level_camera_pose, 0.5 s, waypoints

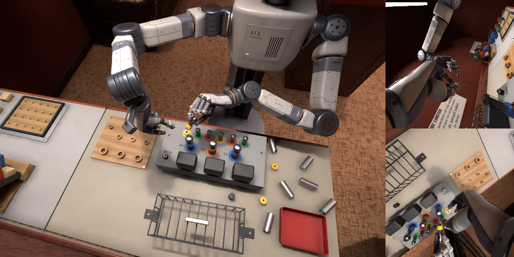R -113 583 314, 70 71 5, -71 70 -4, 20, tips 15 23 124, 16 71 126, 6 44 74, -10 40 66, -22 39 60. L -21 607 362, -60 42 -68, 70 68 -21, 7, tips 15 -31 124, 16 -62 125, 6 -45 63, -10 -42 56, -22 -41 51. Base. Camera 854, -4 88 47, 100 4 0
R472646328570571505429570496020t500500500i500500500m500500500r500500500l500500500 L495652341440542432570568479007t500500500i500500500m500500500r500500500l500500500 B500500500

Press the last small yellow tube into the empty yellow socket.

R452646333553584514425553461020 L488661348452579462585532459000t501488497i501511497l501500500
